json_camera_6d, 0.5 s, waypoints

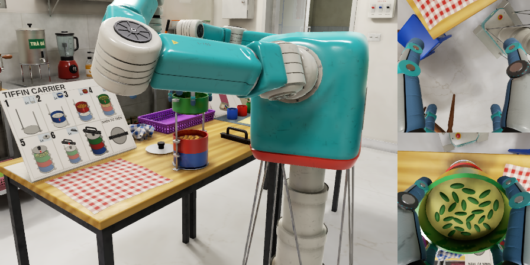R -26 -113 1200, 0 96 28, -99 4 -11, 114, tips 0 -62 124, 64 0 124, 0 65 123, -63 0 123. L -111 -103 845, 0 95 30, 40 -27 87, 126, tips 0 73 123, 73 0 123, 0 -73 123, -73 0 123. Base. Camera 469, 0 -96 -29
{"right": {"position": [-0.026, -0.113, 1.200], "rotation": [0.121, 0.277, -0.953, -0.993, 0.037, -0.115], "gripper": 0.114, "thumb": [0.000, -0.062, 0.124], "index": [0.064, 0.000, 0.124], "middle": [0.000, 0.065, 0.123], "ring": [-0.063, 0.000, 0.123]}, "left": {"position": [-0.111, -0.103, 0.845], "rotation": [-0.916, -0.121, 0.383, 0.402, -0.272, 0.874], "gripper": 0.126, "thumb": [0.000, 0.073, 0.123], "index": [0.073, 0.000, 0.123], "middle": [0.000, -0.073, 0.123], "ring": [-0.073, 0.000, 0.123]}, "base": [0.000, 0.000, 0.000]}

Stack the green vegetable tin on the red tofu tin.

{"right": {"position": [-0.025, -0.068, 1.215], "rotation": [0.124, 0.282, -0.951, -0.992, 0.034, -0.119], "gripper": 0.099, "thumb": [0.000, -0.018, 0.119], "index": [-0.008, 0.005, 0.103], "middle": [0.002, -0.007, 0.104], "ring": [0.005, 0.004, 0.103]}, "left": {"position": [-0.111, -0.103, 0.845], "rotation": [-0.914, -0.119, 0.389, 0.407, -0.262, 0.875], "gripper": 0.126, "thumb": [0.000, 0.073, 0.123], "index": [0.073, 0.000, 0.123], "middle": [0.000, -0.073, 0.123], "ring": [-0.073, 0.000, 0.123]}, "base": [0.000, 0.000, 0.000]}
